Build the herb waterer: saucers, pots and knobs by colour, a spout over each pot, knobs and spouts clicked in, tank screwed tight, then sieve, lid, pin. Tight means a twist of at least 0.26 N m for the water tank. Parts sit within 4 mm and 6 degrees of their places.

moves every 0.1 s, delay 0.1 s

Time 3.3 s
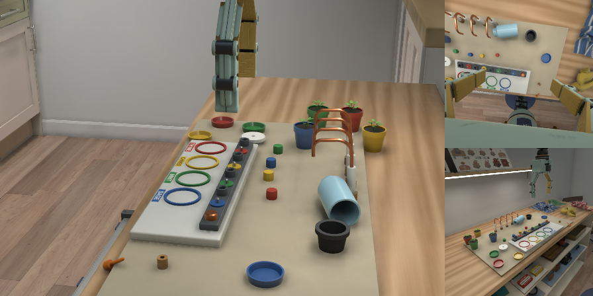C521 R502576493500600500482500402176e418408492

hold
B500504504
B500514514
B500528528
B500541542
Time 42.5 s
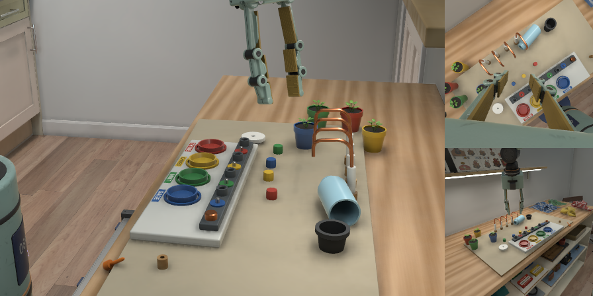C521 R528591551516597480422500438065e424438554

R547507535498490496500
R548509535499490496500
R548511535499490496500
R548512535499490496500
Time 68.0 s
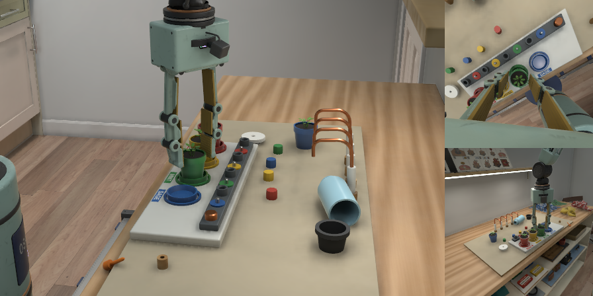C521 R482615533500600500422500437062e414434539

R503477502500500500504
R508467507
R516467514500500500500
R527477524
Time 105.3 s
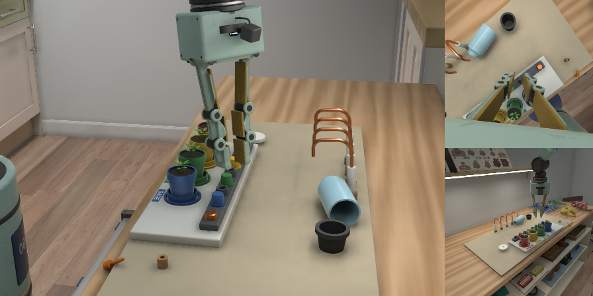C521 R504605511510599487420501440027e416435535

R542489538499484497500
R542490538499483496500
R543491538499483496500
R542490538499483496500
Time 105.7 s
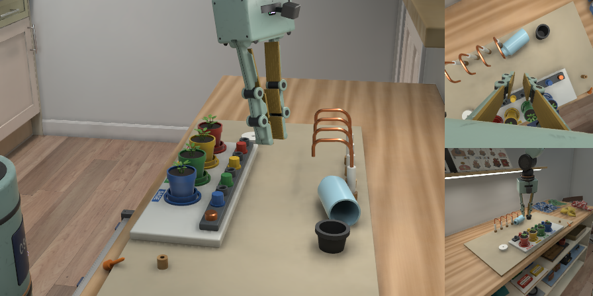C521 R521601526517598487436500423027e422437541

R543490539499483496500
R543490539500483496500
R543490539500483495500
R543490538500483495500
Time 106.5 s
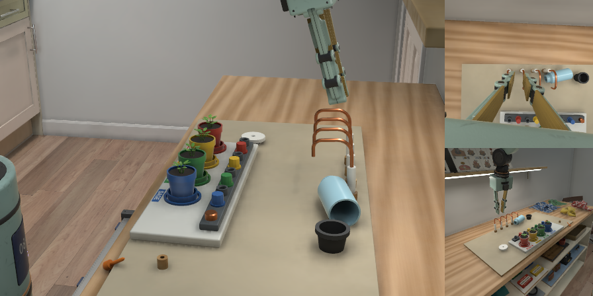C521 R553592555528596492474500404027e434442550

R518505517501492497500
R510511508
R504512503
R500508500
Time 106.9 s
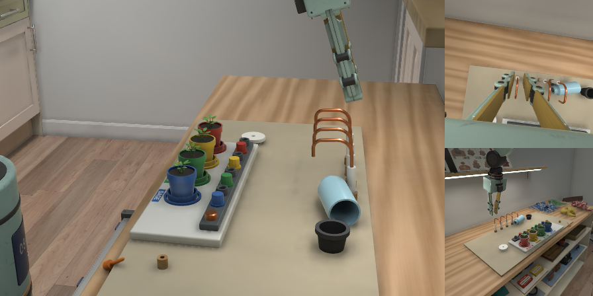C521 R560595561530595494482500402027e440445553

R499504500
R500502500
hold
hold
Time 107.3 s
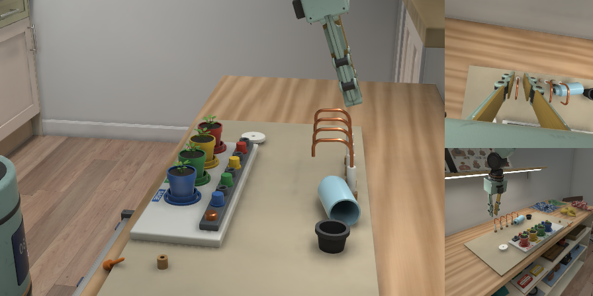C521 R560596561531595495482501402027e440445553

hold
R500509500
R499519500499499500500
R500531500
R499533501500499499500
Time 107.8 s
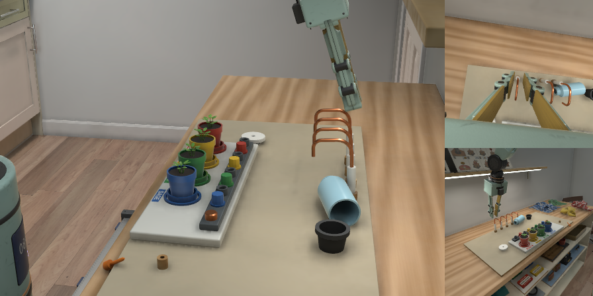C521 R560602561531595495483500401027e444447554

R500527500
R499517500500499500474
R500507500
R500504500500500500500
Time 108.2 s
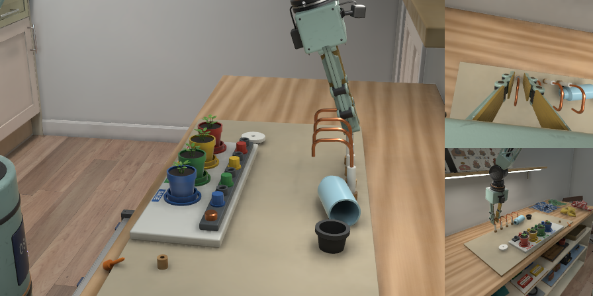C521 R560611561531595495484500401027e448450554

hold
hold
hold
hold
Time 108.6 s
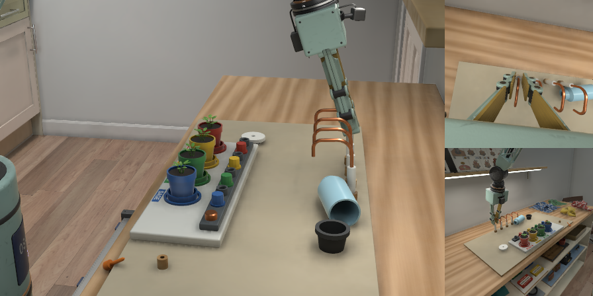C521 R560612561531595495484500401007e449450554

hold
hold
R499492500
R498484500
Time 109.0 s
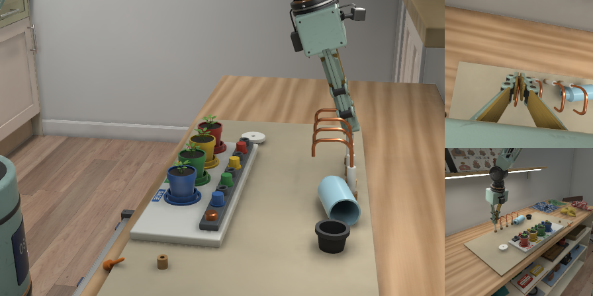C521 R560612561532595495484500401005e448450554

R497478501
R493479501
R484483503
R473489505500501501500
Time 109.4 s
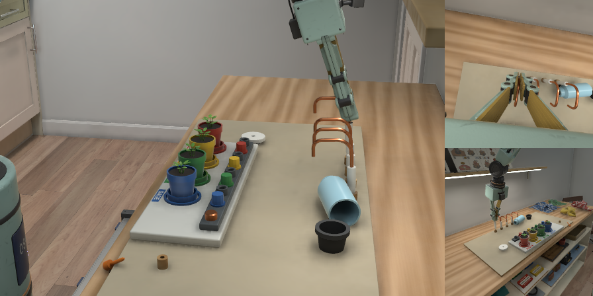C521 R558604561532595495484500401005e441446554

R460491507500501502500
R452491508501501503500
R447490508501501503500
R447490508501501504500
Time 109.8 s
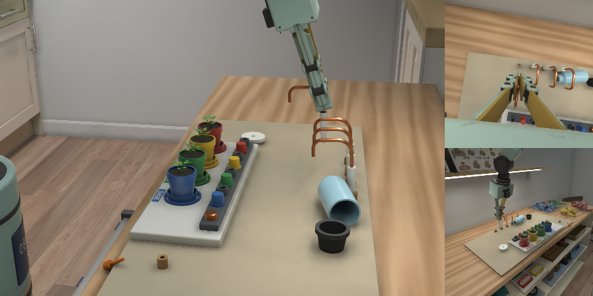C521 R541600564531595495483500402005e426439554

R447490509500501504500
R448491508500502504500
R452492508501502504500
R457493506501501504500
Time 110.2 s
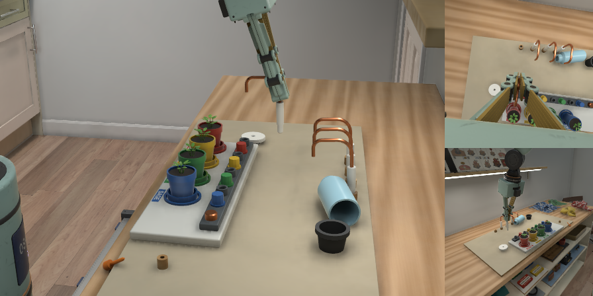C521 R519596568529595494481500402005e409433553

R469500505
R480507504500500504500
R492511502
R497511500
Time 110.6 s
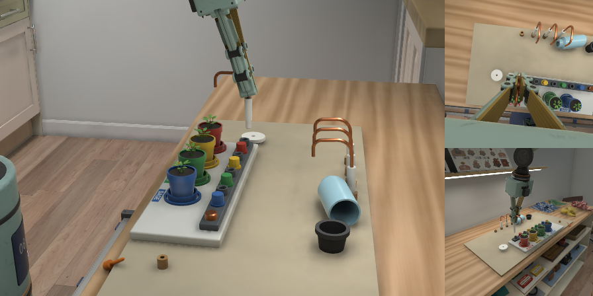C521 R508596569527596495480500402005e404431553

R500508499
R500504500
R500501500
hold
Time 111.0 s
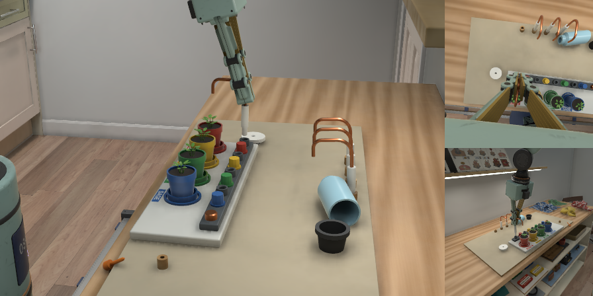C521 R507599569525597495480500402005e406432554

hold
R500505500500499500500
R500511501500498500500
R500515501
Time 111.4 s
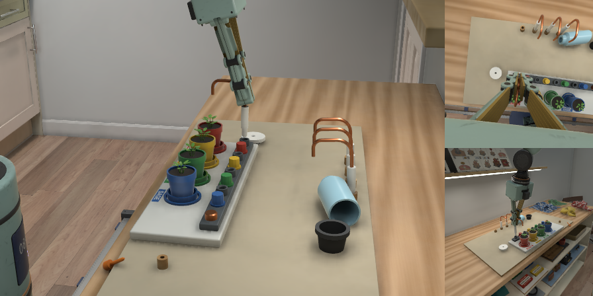C521 R507600569525597495481500402005e407432554

R500513500
R500511500
R500510500501500500500
R501510500
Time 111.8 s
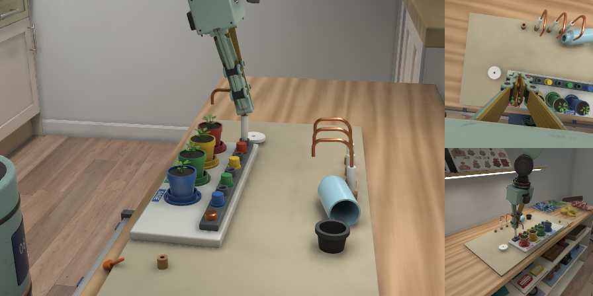C521 R507605570526597495482500402005e411433555

R501512500
R501514500
R501516500
R501518500
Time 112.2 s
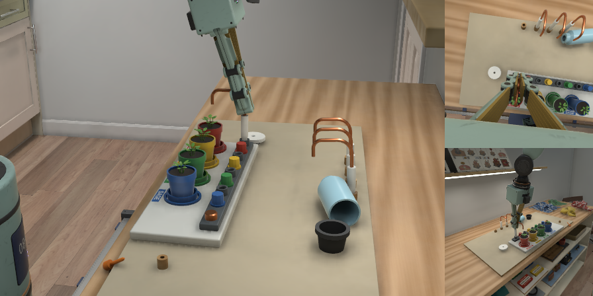C521 R507605570526597495482500402005e411433555

R501519500
hold
R501520500
hold
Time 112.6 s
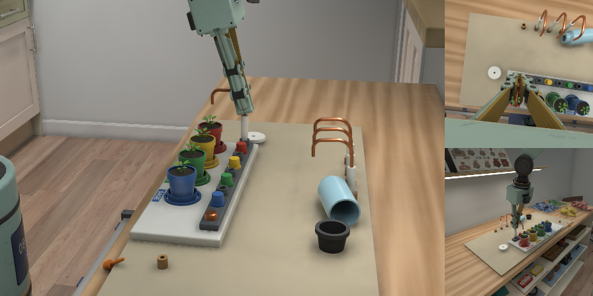C521 R507605570526596495482500402005e411433555

hold
R501511500
R501505500500500501514
R501503500
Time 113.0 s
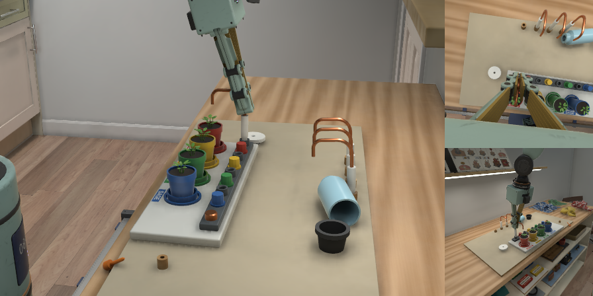C521 R507605570525597495482500402005e411433555

hold
R500500500
R500498500501500499506
R502492499
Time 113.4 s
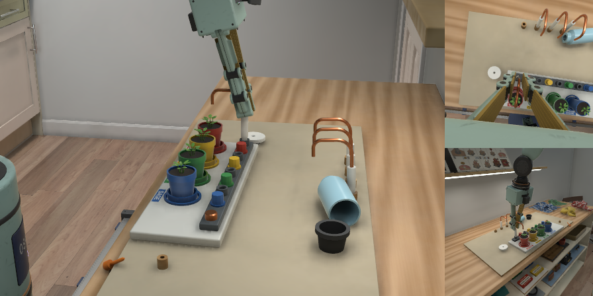C521 R507605570525597495482500402027e411433555

R505485497500500500500
R517483493
R529487488500500501500
R541491482500499502500
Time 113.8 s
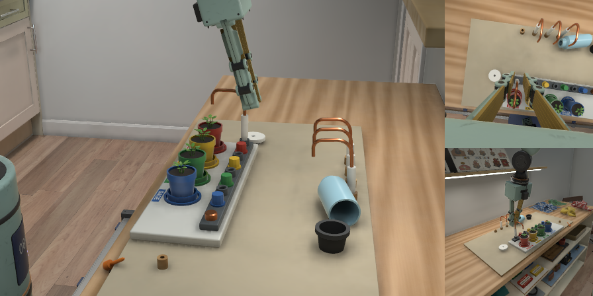C521 R512600568525597496482500402026e410433554

R547491479500499502500
R550492477500500501500
R550492477500500500500
R550492478499500500500
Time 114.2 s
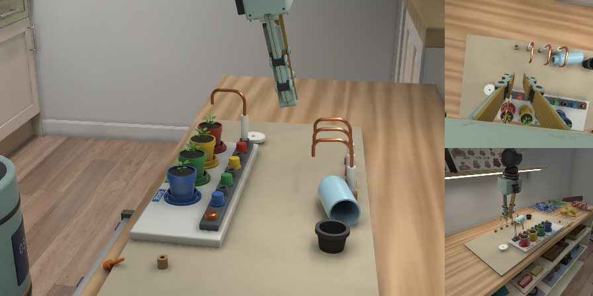C521 R533595558521598497483501401026e425438550

R550492478499500500500
R547492479
R541494481499500499500
R530500487499500499500
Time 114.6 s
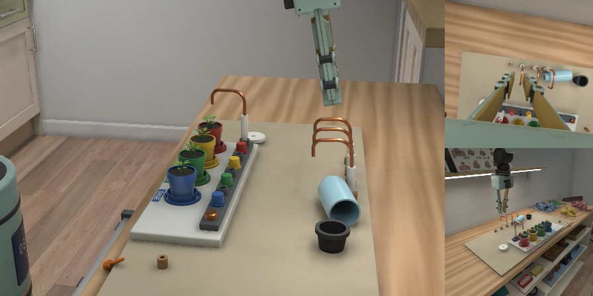C521 R552592549519598497483500401026e438444547

R520507491
R510511496
R503511499
R499508500
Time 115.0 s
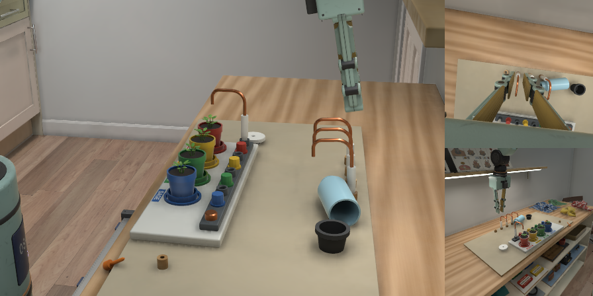C521 R558595547518598497484500401026e443447546

R500503500500500499500
R500501500
hold
hold
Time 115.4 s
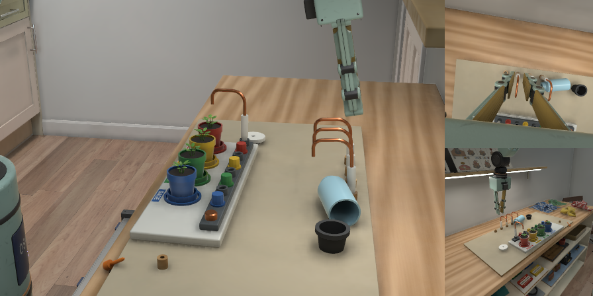C521 R558597547519598497484500401026e444447546

hold
R500509501
R500519501
R500531500
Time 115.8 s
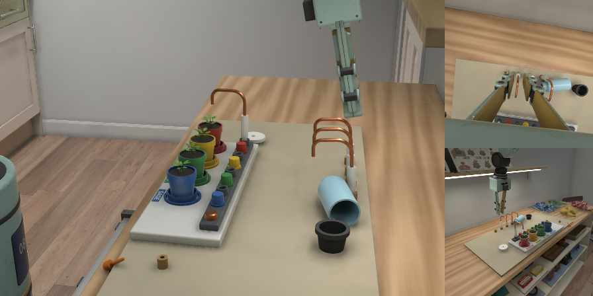C521 R558600547519598497484500401026e446448546

R499534500
R500528500
R499517501500500499474
R499507500
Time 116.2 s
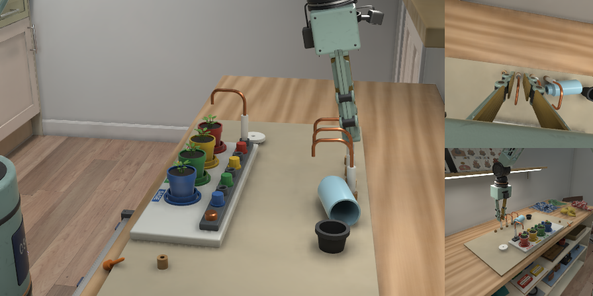C521 R558612547519598497483500401026e452452546

R500503500
hold
hold
hold
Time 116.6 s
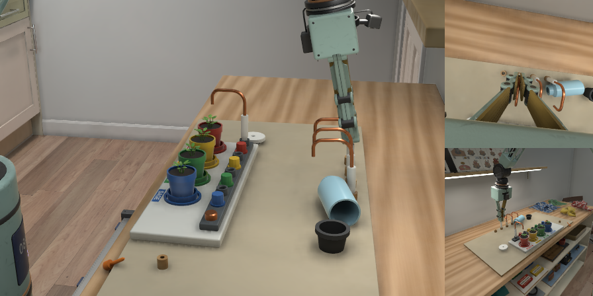C521 R558612547520598497483500401005e452452546

hold
R499493500
R499485500
R497478501
R493479501
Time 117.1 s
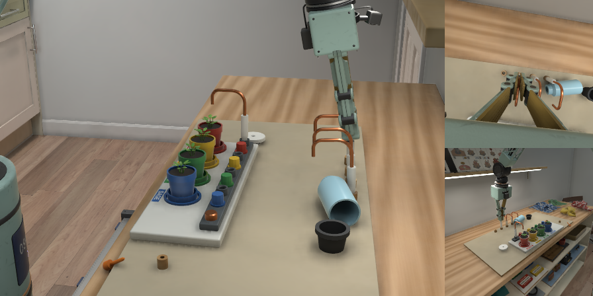C521 R557608547520598497484500401005e449450546

R483483501500500501500
R471489501
R459492502500501502500
R450490503500501502500
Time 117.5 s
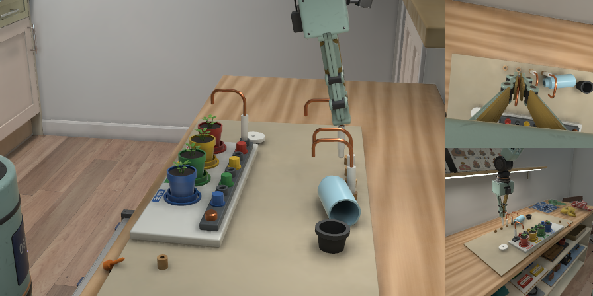C521 R549602547520598497483500401005e438444546

R446489503501501503500
R446491502501501504500
R447491502501501505500
R447491503500501505500
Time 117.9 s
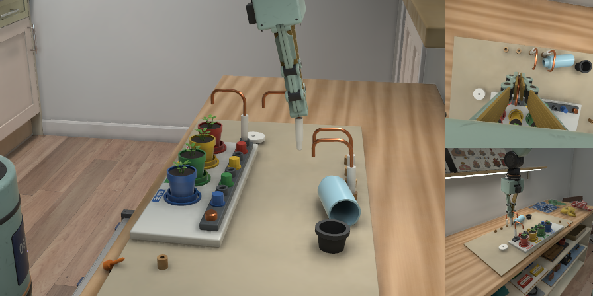C521 R527598549519598497482501402005e420436546

R450491502
R456493502500501504500
R468499501
R480506501
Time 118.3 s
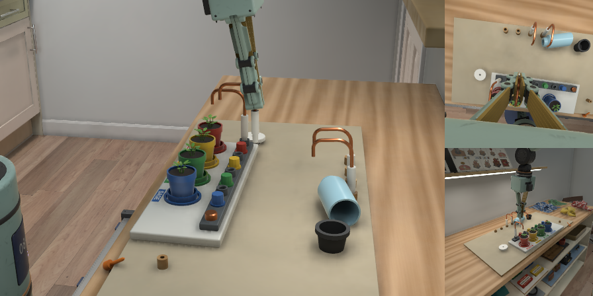C521 R507595550517599497481500402005e406431546

R491511500
R497511500
R500508500
R500504500
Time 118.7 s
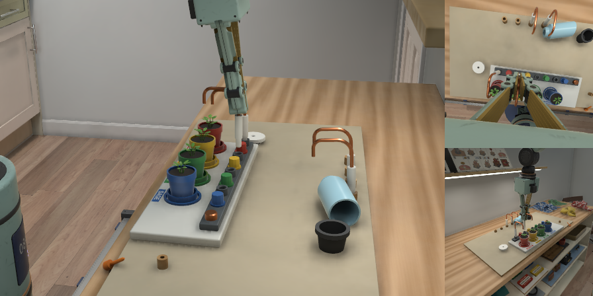C521 R503599550514599497481500402005e408432546

hold
hold
hold
R500505500
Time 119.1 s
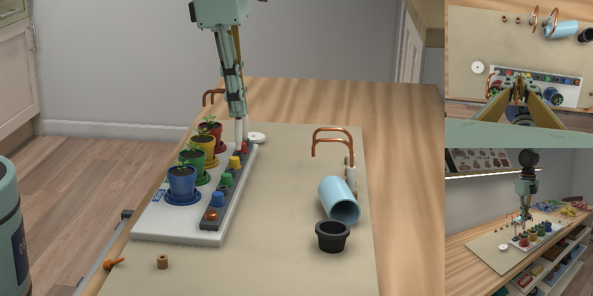C521 R503599550514599497481500402005e408432546

R500510500
R500514500
R500513501500501500500
R500512500
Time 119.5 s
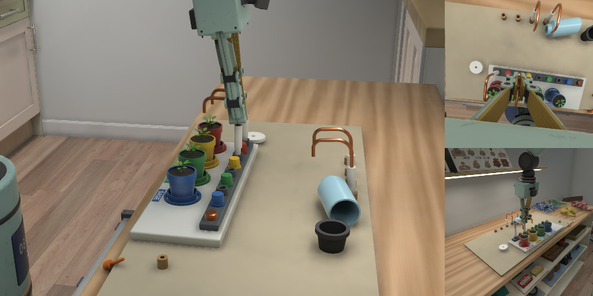C521 R503604550514599497480500402005e412433547

R500510500
R500511500
R501512500
R501514500
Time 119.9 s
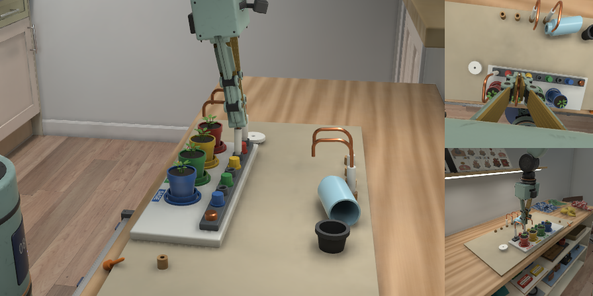C521 R503605550515599497480500402005e412433547

R501516500
R501518500500500501500
R501519500
R501520500
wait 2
R501512500
R501505500500500501514
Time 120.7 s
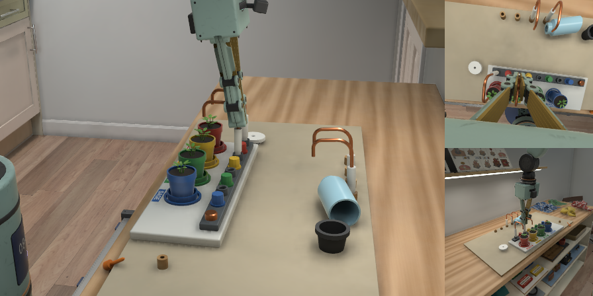C521 R503605550514599497480500402005e413433547

R500503500
hold
hold
hold
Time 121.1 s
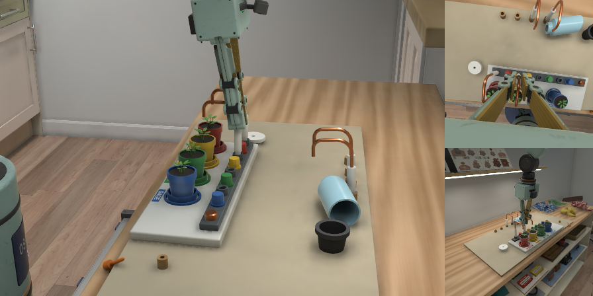C521 R503606550514599497480500402020e413434547

hold
R501498500500500500506
R502492500
R506486498
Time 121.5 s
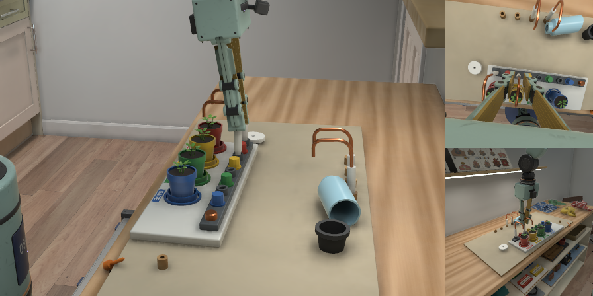C521 R504604550514599497480500402026e412433547

R517484494
R530487490500499499500
R542490487
R548491484500499498500
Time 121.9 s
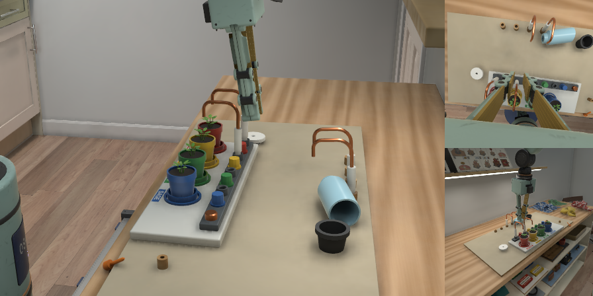C521 R514598546514599497481500402026e416434545

R552492483
R552492483499499497500
R553492484499499497500
R551492484499499496500
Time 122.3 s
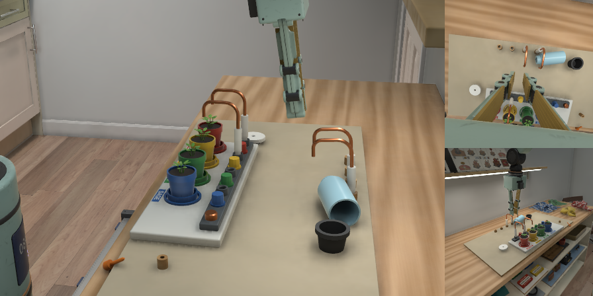C521 R536595540515599498482500402026e429439542

R548492484499499496500
R542494486
R532500490499500496500
R520507493
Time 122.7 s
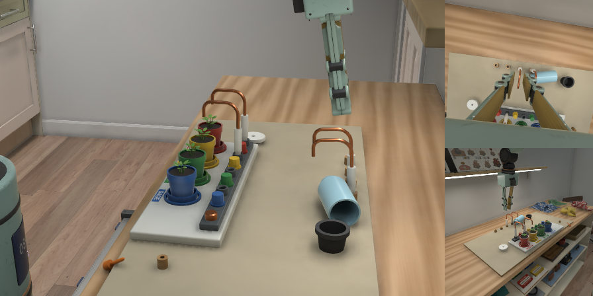C521 R553593534517599498483501401026e439445540

R510510497499500497500
R503511499
R500508500
R499504500
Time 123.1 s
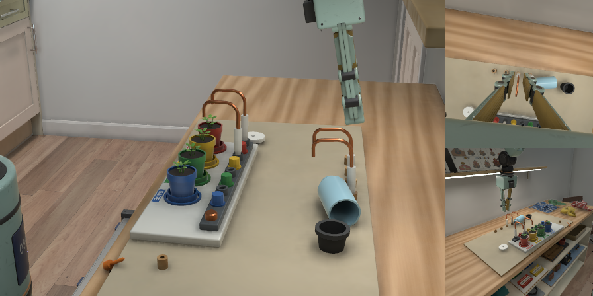C521 R556596533519598497483500401026e442446540

hold
hold
hold
R500509500
